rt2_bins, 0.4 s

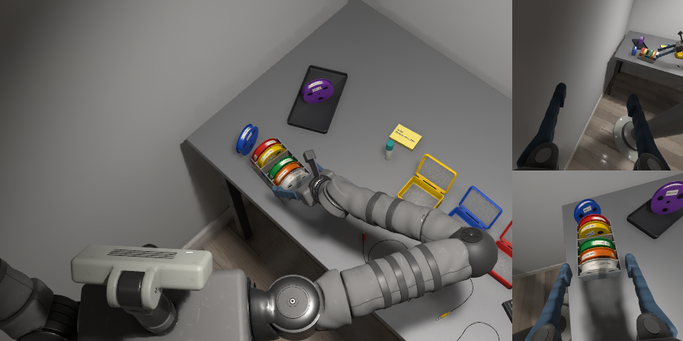R 479 -266 90, 60 40 -69, 56 -83 0, 110. L 165 507 361, 76 -39 -52, -51 -86 -10, 124. Camera -296 -277 1594, 47 7 -88, -6 -99 -11

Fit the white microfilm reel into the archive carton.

0 124 126 179 128 128 128 29 128 128 128 128 128 128 0
